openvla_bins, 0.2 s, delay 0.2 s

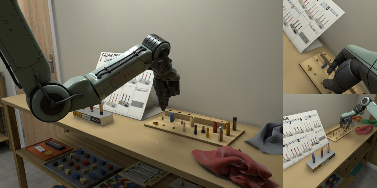R 87 36 1007, 7 94 33, 36 -33 87, 8, tips 20 37 149, 21 76 150, 8 52 89, -13 48 79. Camera 414, -4 -97 -26

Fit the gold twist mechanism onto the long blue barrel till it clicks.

161 137 111 128 118 127 17 128 128 128 128 128 128 128 128 128 128 128 128
